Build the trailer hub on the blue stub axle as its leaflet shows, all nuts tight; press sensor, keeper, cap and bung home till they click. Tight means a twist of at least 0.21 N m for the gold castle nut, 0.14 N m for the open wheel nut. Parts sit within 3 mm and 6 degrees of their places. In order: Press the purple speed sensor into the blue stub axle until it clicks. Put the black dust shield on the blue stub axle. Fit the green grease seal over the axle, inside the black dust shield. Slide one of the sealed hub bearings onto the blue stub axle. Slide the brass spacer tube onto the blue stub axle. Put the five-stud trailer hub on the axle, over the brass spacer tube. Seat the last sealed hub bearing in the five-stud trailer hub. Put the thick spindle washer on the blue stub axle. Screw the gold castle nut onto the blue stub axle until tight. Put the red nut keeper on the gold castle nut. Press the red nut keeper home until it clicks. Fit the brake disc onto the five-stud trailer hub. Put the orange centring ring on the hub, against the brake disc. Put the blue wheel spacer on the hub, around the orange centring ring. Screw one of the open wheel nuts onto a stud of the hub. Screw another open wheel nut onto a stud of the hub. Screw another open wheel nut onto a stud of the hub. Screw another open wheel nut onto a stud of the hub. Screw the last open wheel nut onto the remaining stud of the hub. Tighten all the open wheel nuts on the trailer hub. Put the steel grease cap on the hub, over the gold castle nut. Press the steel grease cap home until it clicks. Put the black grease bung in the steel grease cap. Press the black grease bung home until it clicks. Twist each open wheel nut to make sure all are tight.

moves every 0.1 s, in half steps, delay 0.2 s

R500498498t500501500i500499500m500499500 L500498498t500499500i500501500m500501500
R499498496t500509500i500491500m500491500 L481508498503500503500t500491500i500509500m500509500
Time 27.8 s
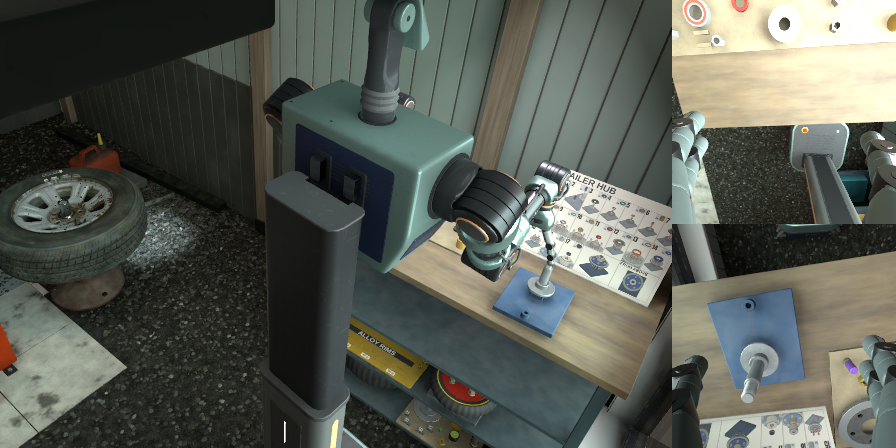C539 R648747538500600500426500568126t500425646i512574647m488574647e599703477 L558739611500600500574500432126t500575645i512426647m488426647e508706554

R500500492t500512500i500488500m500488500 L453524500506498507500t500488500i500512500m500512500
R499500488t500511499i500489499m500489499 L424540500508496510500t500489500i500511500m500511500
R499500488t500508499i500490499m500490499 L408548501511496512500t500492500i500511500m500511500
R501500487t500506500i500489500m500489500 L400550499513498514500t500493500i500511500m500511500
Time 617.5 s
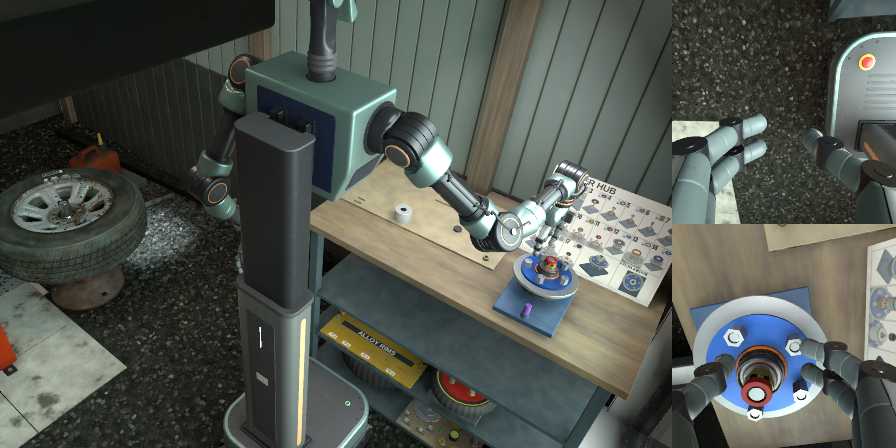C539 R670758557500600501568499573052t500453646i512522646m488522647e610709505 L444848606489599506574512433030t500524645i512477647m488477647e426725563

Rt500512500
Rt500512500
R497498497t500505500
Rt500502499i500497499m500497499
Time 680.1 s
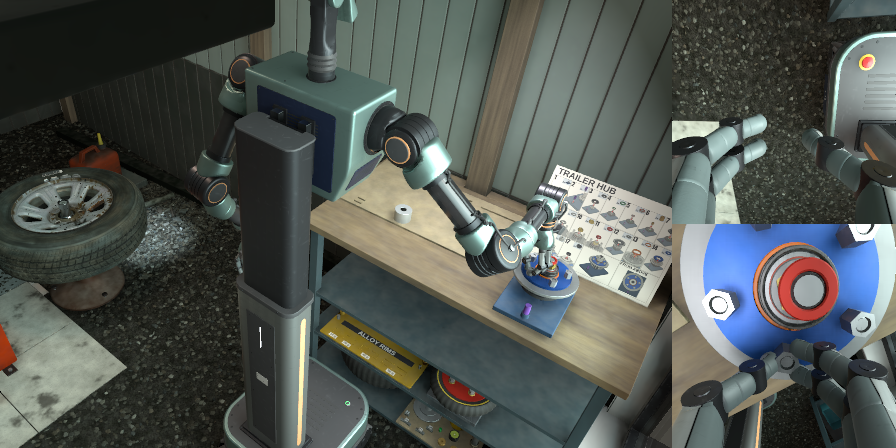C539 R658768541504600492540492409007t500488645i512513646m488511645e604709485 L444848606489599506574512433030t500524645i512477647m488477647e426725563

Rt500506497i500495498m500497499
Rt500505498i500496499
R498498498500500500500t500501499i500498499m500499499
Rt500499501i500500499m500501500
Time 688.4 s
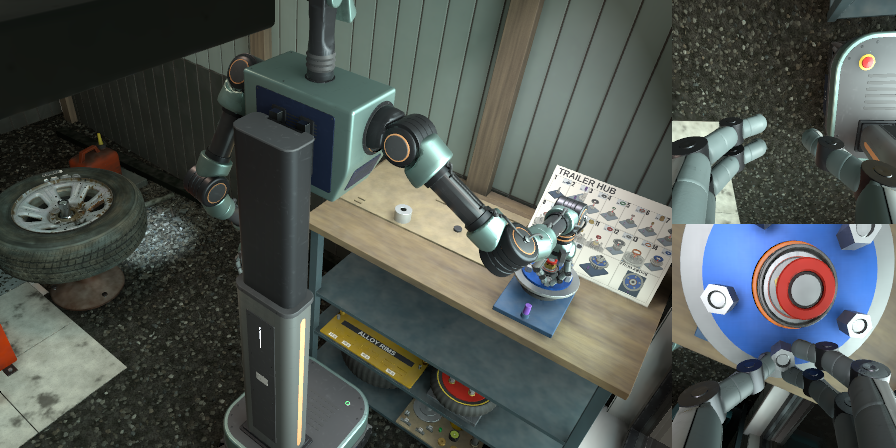C539 R669768530508600500600492495006t500487645i512514646m488505645e608697475 L444848606490599506574512433030t500524645i512477647m488477647e426725563

R511500504i500496499
Rm500499500
R503502505500498500500i500494498m500499500
Ri500493498
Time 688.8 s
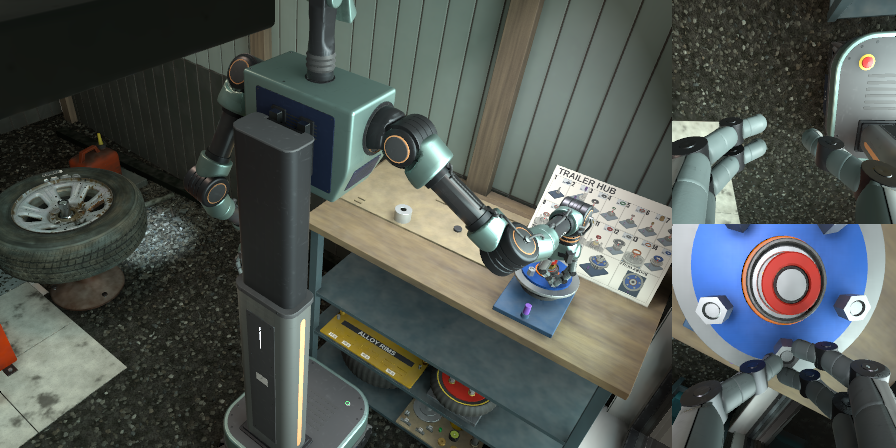C539 R672767529509600500600491502000t500491643i512514646m488501643e609698477 L444848606490599506574512433030t500524645i512477647m488477647e426725563

Rt500506498i500494498
Rt500504499i500495498m500501500
Rt500503499i500496498
R499498504t500501500i500498500m500499500
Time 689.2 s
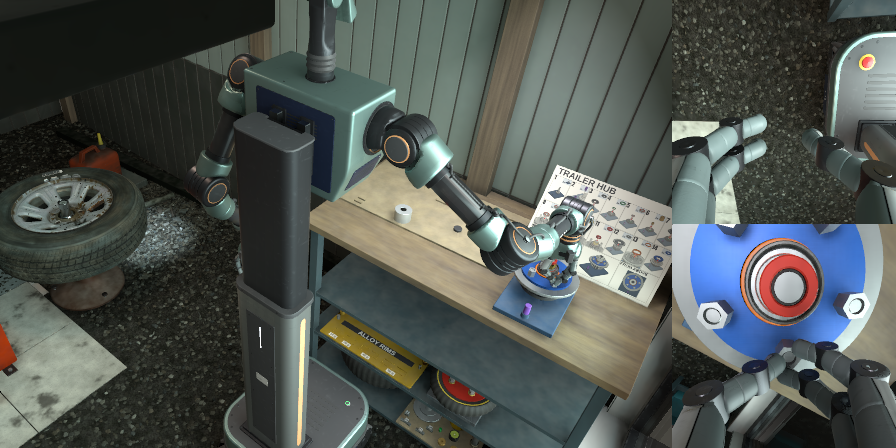C539 R672767530509600500600491503000t500492643i512515646m488501644e609698477 L444848606490599506574512433030t500524645i512477647m488477647e426725563

R499490504t500499500i500499500m500501500
R501484504t500497500i500501500m500503500
R499478504m500505501
R497478503i500499500m500506501
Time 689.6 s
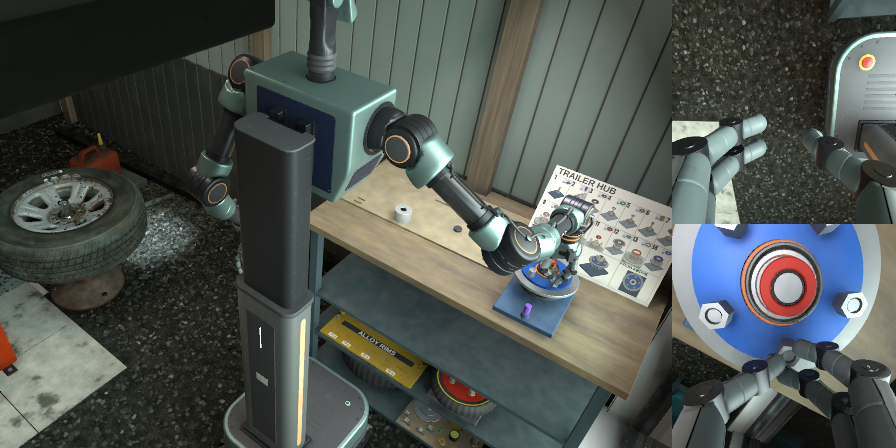C539 R672766530509600500600491503000t500492643i512515646m488501643e609697477 L444848606489599506574512433030t500524645i512477647m488477647e426726563

R496482499t500497501i500498500m500508502
R496490499t500497502m500508502
Rt500496502
Rm500504501
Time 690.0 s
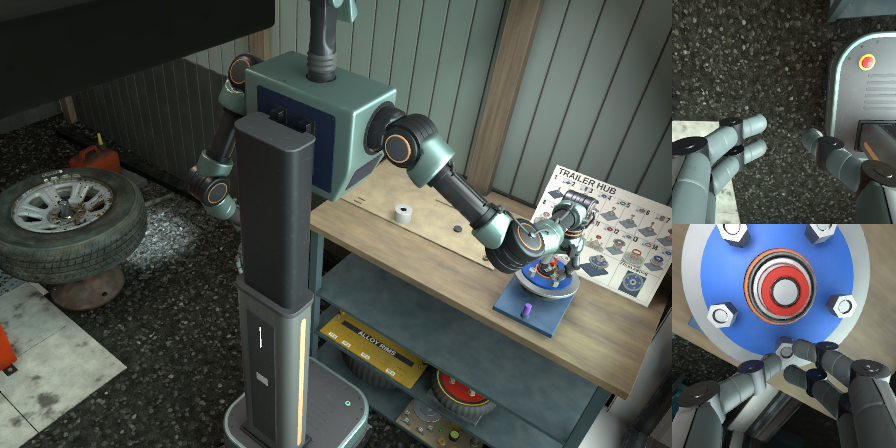C539 R672763530509600500600491503006t500489643i512515646m488508645e610695476 L444848606489599506574512433030t500524645i512477647m488477647e426725563

hold
R500498500500498500500t500494501i500504501m500506501
R500498498501484504500i500506501m500507501
R500498498500468508500t500495500i500505500
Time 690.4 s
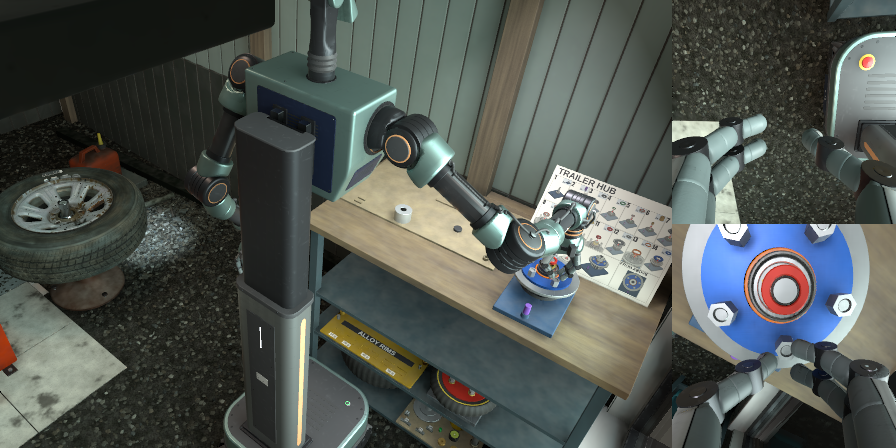C539 R672763530509600500600491503011t500485645i512514646m488513646e610694475 L444848606489599506574512433030t500524645i512477647m488477647e426725563

R502500498498452511500
R502506500498448511500
R500524500498464509500
R498536500498486502500
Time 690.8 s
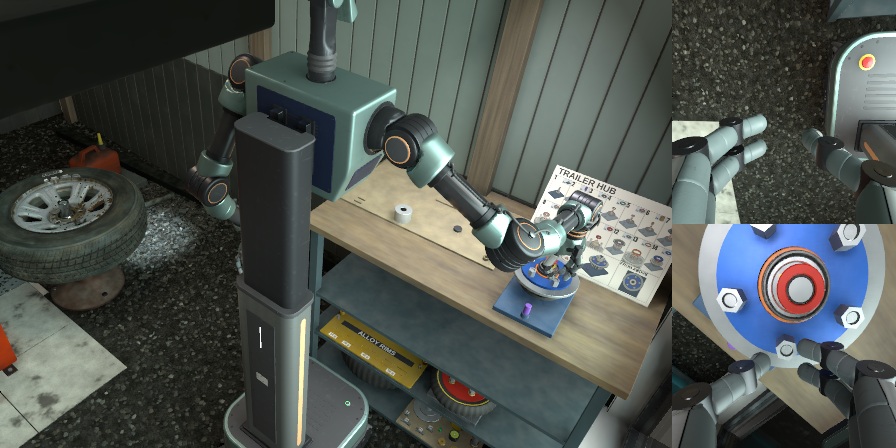C539 R673763530502600501596497529022t500480645i512519646m488519647e611695477 L444848606489599506574512433030t500524645i512477647m488477647e426725563

R496528501
hold
hold
R498498498
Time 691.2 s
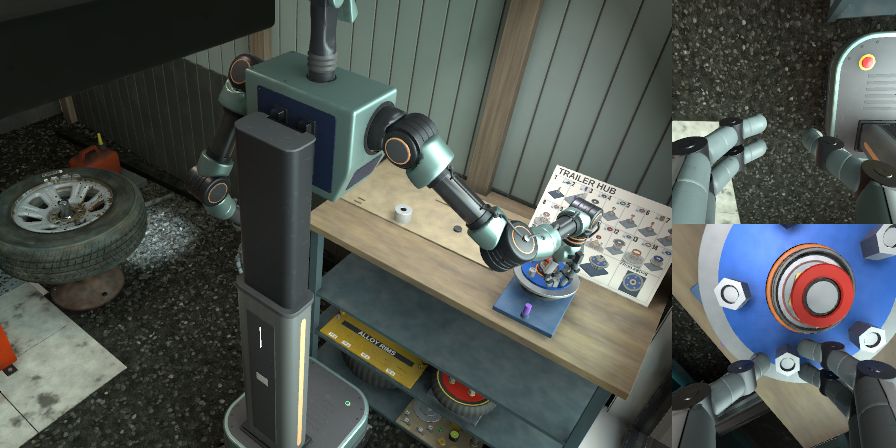C539 R673769530500600501592500539023t500480645i512519646m488519647e610700482 L444848606489599506574512433030t500524645i512477647m488477647e426725563

Rt500504500i500496500m500495499
hold
Rt500504500i500496500m500495500
Rt500504500i500501500m500496500
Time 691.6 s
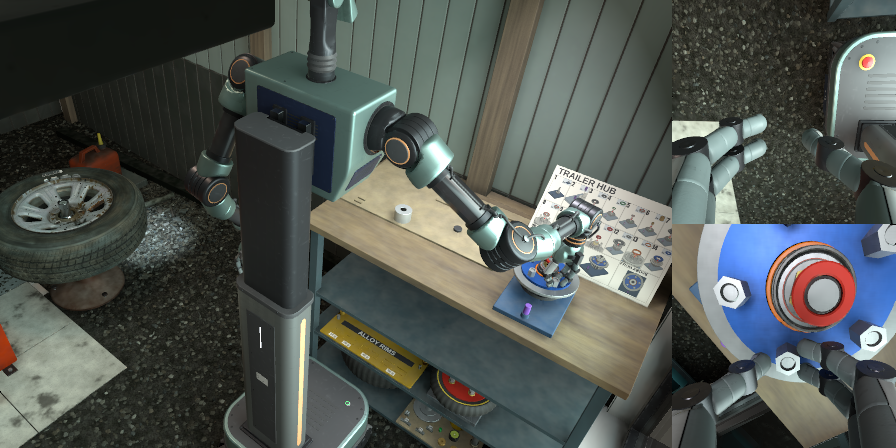C539 R673769530500600501592500539019t500481645i512518646m488517647e610700482 L444848606489599506574512433030t500524645i512477647m488477647e426725563

Rt500504500m500496500
Rt500504500m500496500
Rt500504499i500495499m500497499
Rt500507497i500491498m500494498
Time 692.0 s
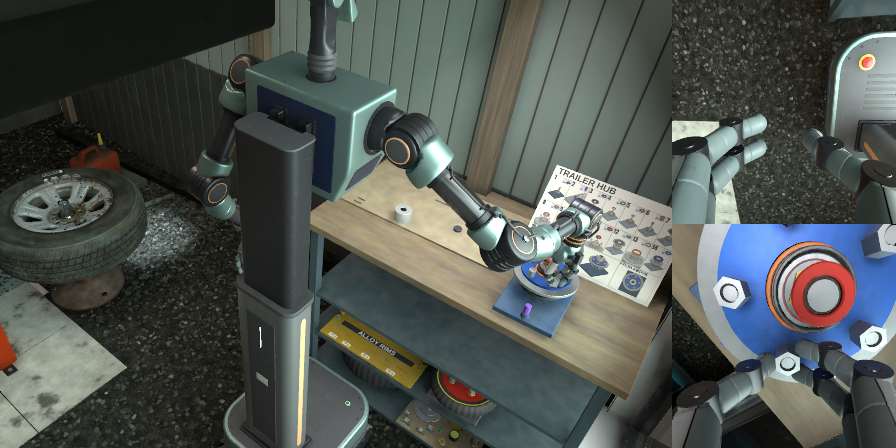C539 R673769530500600500592500539012t500486645i512518647m488513647e610700482 L444848606489599506574512433030t500524645i512477647m488477647e426725563

Rm500496498
Rm500497499
Rt500505498i500494498m500496499
Rt500507497i500493498m500495498
Rt500508497i500492498
Rt500509496i500491497
Ri500491497m500494498
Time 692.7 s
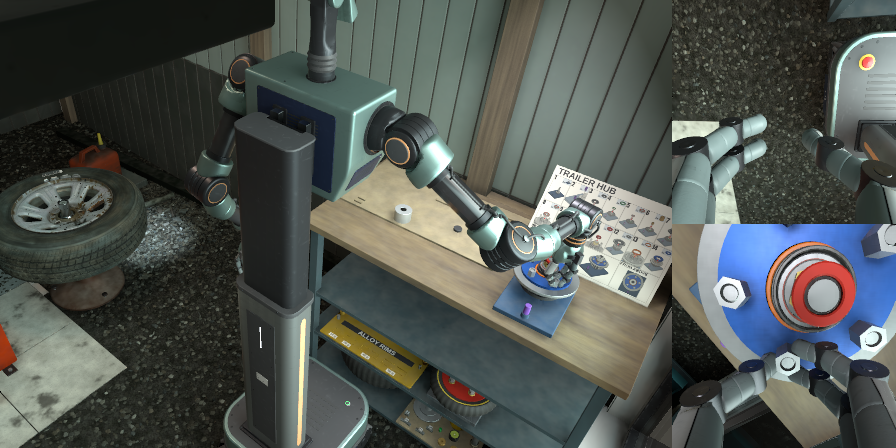C539 R673769530500600501592500539005t500489644i512514646m488509646e610700482 L444848606489599506574512433030t500524645i512477647m488477647e426725563

Rt500510495i500489496m500493497
Rt500516492i500484494m500488495
R498498500500504500500t500518491i500483493m500487494
R498498500500516500500
R498498500500528500500
R498498500500534500500
